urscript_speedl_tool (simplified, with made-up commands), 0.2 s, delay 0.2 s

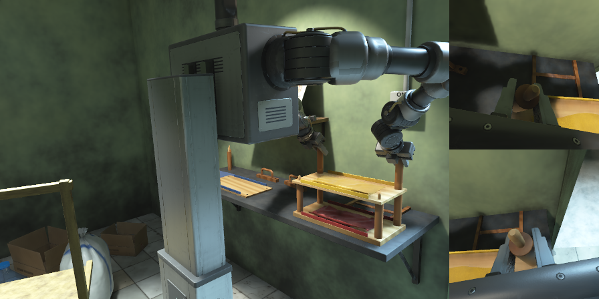R 620 309 1136, 54 64 55, 71 0 -70, 25. L 414 310 1400, 61 71 35, 51 0 -86, 25. Base. Camera 1368, -1 19 98, 100 6 0

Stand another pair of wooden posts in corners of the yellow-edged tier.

right: speedl(in_tool([-0.001, -0.001, 0.002, 0.00, 0.00, 0.00]), a=5)
right: rq_move(254)
left: speedl(in_tool([0.000, 0.000, 0.003, 0.00, 0.00, 0.00]), a=5)
left: rq_move(255)
set_base([0.000, 0.000, 0.00])
